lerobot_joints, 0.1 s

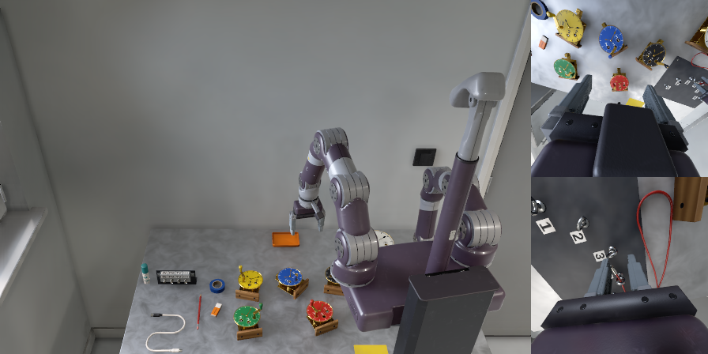R joints 5 76 31 80 -1 -11 101, 373 -213 62, 7 0 -100, 97 -25 7, 31. L joints 5 31 25 99 0 24 -5, 438 222 336, 0 0 -100, 0 -100 0, 94. Torso joints 976. Base. Camera -980 669 1645, 79 -16 -59, -20 -98 1
{"right_j1.pos": 4.6, "right_j2.pos": 75.9, "right_j3.pos": 30.9, "right_j4.pos": 80.3, "right_j5.pos": -1.0, "right_j6.pos": -11.1, "right_j7.pos": 100.5, "right_grip.pos": 33, "left_j1.pos": 5.1, "left_j2.pos": 31.4, "left_j3.pos": 25.3, "left_j4.pos": 99.1, "left_j5.pos": 0.1, "left_j6.pos": 24.2, "left_j7.pos": -5.2, "left_grip.pos": 100, "t1.pos": 976.0, "forward.pos": 0.0, "left.pos": 0.0, "turn_left.pos": 0.0}

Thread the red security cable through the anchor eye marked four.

{"right_j1.pos": 7.8, "right_j2.pos": 76.6, "right_j3.pos": 32.2, "right_j4.pos": 80.7, "right_j5.pos": -0.6, "right_j6.pos": -12.6, "right_j7.pos": 90.0, "right_grip.pos": 36, "left_j1.pos": 5.1, "left_j2.pos": 31.5, "left_j3.pos": 25.3, "left_j4.pos": 99.0, "left_j5.pos": 0.1, "left_j6.pos": 24.2, "left_j7.pos": -5.1, "left_grip.pos": 100, "t1.pos": 976.0, "forward.pos": 0.0, "left.pos": -0.1, "turn_left.pos": 0.0}
